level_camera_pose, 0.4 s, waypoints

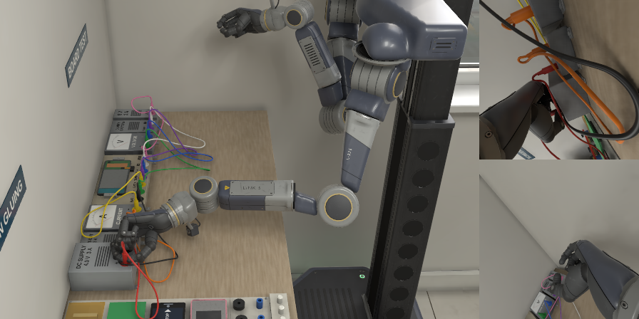R -55 667 1664, -88 42 -22, -24 0 97, 10, tips 18 29 107, 18 65 108, 7 43 74, -10 40 66, -21 39 59. L -243 935 1013, -30 30 -90, 95 3 -31, 0, tips 15 -37 106, 18 -56 110, 6 -45 63, -10 -44 56, -22 -42 51. Base. Camera 999, 0 55 84, 100 -1 0
R486667666412542478476500597010t500500500i500500500m500500500r500500500l500500500 L439734503470530410595503469000t500500500i500500500m500500500r500500500l500500500 B500500500

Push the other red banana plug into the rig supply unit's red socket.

R485667666412542478476500597010l500500499 L439735503471531409595500470000t506477483i506525480
